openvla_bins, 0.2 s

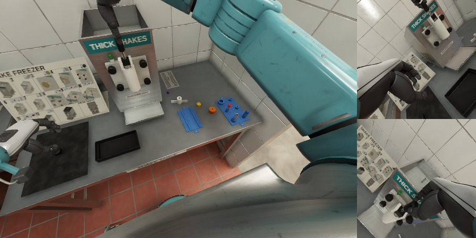R -197 -262 426, 1 56 83, -47 -73 50, 8, tips 15 30 124, 16 61 125, 7 45 62. L -392 61 416, -6 29 96, 17 95 -28, 36, tips 16 -21 124, 24 -72 125, 6 -72 125. Base. Camera 1345, 0 -57 -82

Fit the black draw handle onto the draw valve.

128 128 128 128 128 128 25 127 114 132 126 141 132 128 128 128 128 128 128 128 128 128 95 128 128 128 128 128 128 128 128 128 128 128 128
